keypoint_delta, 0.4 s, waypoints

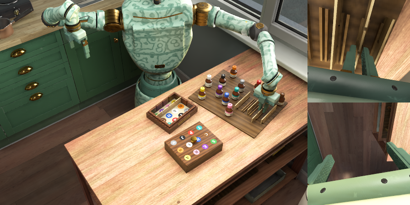R -389 908 1268, 1 100 1, 72 0 -69, 110. L 493 1194 1123, 0 100 1, 71 1 -70, 14. Base. Camera 1237, -3 71 71, 100 4 0

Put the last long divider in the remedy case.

R500500500500501499501500500 L500500500490499510509499491 B500500500
